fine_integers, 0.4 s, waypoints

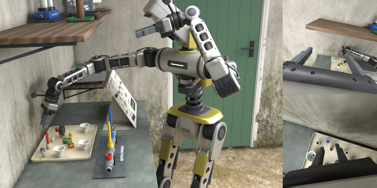R 613 -442 922, 38 -10 -92, -25 -97 0, 37. L 431 59 1381, 68 -68 -28, -71 -70 -5, 110. Base. Camera 1276 879 1529, -68 -66 -32, -69 73 -3
61261,-44154,92189,30060,-3767,6105,3650,43109,5900,138061,20279,-8961,15575,11000,0,0,0

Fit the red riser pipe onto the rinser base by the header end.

61291,-44123,87481,30053,-3763,6106,3651,43116,5896,138051,20278,-8961,15572,11000,7,3,2
